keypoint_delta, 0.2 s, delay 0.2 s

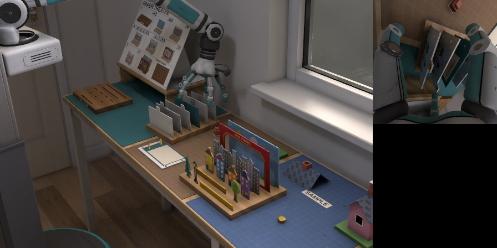R 10 824 1876, -21 97 -15, -98 -22 0, 158, tips 0 -96 143, 91 -30 143, 56 77 143, -56 77 143, -91 -29 143. Base. Camera 929, -2 45 89, 100 5 0

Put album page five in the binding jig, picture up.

R500522500500500501500501501t500502502i501500500m500501500r499500500l500500500
